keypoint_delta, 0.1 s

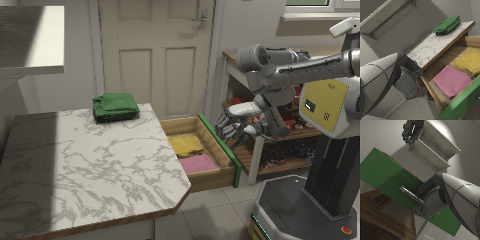R 233 746 1127, -68 69 -24, -65 -72 -22, 31, tips 15 27 134, 25 74 136, 7 75 135, -11 75 131. L 196 569 936, -21 98 -1, 97 21 9, 33, tips 15 -26 134, 25 -75 135, 6 -76 135, -11 -76 131. Base. Camera 1457, 2 49 87, 100 -5 0

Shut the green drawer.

R500501500493493498505507502t501505500i500494500m500495500r500495500 L500500500505501500496499499t499500500 B500500500
